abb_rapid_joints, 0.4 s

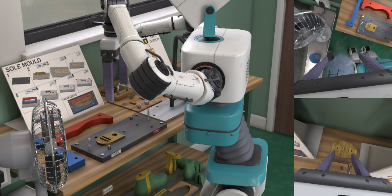R joints 101 63 -112 75 -94 62 -143, 581 -506 83, 31 -13 -94, -38 -93 0, 68. L joints 144 65 -100 114 -51 115 -124, 300 300 359, 0 0 -100, 0 -100 0, 128. Torso joints 336. Base. Camera -152 1599 887, 25 -89 -38, -97 -26 -1
T_ROB_R: MoveAbsJ [100.7,62.9,-112.5,75.4,-93.8,62.4,-143.1], vmax, fine, tool0;
T_ROB_R: g_MoveTo 67.7;
T_ROB_L: MoveAbsJ [143.9,65.0,-99.7,114.5,-51.1,115.1,-123.5], vmax, fine, tool0;
T_ROB_L: g_MoveTo 128.0;
Set_torso [336.1];
Set_base [0.0,0.0,0.0];

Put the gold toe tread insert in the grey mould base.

T_ROB_R: MoveAbsJ [96.4,59.6,-112.5,68.5,-92.8,59.2,-142.6], vmax, fine, tool0;
Set_base [-0.1,0.0,0.0];
